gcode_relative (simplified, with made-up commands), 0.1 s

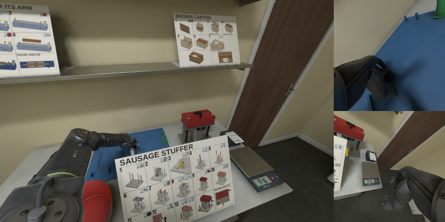R 493 -269 434, 0 0 -100, 100 0 0, 17, tips 14 19 90, 14 60 91, 5 37 63, -9 34 55, -18 33 50. L 524 558 20, 0 0 -100, -85 -52 0, 13, tips 14 -21 91, 15 -56 92, 6 -38 52, -8 -35 48, -18 -34 43. Base. Head 30 31. Camera 132 46 713, 74 43 -52, 50 -87 0

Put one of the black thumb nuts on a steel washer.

T1 G91 G1 X0.0 Y0.0 Z0.0 A0.0 B0.0 C0.0 S16.4
T2 G91 G1 X-0.2 Y-0.6 Z1.5 A0.0 B0.0 C0.0 S0.0
